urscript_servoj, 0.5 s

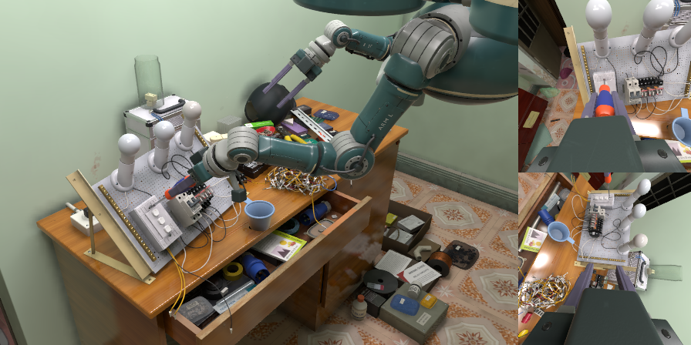R joints 53 8 -57 88 -137 64 128, 439 96 431, 43 57 -69, 75 19 63, 42. L joints 16 12 49 88 -154 71 136, 405 466 335, 73 13 -67, 16 -99 -3, 25. Torso joints 683. Camera -317 1025 909, 56 -65 -51, -75 -66 0
servoj([0.9205, 0.1443, -0.9895, 1.5360, -2.3929, 1.1247, 2.2262]) # right
rq_move(120) # right
servoj([0.2799, 0.2025, 0.8554, 1.5432, -2.6873, 1.2319, 2.3794]) # left
rq_move(175) # left
set_torso([0.683])

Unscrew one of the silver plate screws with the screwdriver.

servoj([0.9202, 0.1439, -0.9898, 1.5356, -2.3937, 1.1241, 2.2265]) # right
servoj([0.0459, 0.4584, 0.5335, 1.5645, -2.5217, 1.0345, 1.5576]) # left
rq_move(255) # left
